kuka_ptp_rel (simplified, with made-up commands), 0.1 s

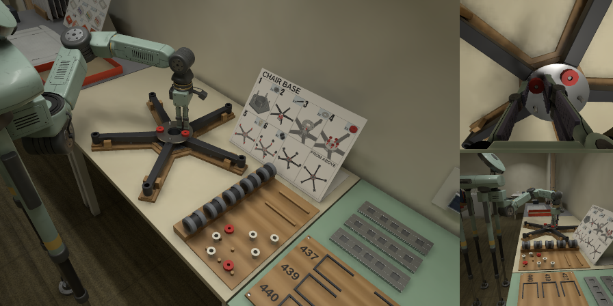R joints -51 110 84 112 70 88 -9, 665 -58 79, 0 1 -100, -80 -60 0, 26. Torso joints 531. Base. Camera 40 -884 828, 55 51 -66, 72 -70 6

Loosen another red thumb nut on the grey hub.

PTP_REL {A1 0.06, A2 -0.32, A3 -0.27, A4 0.02, A5 0.21, A6 0.36, A7 -4.02}
GRIP(0.3)
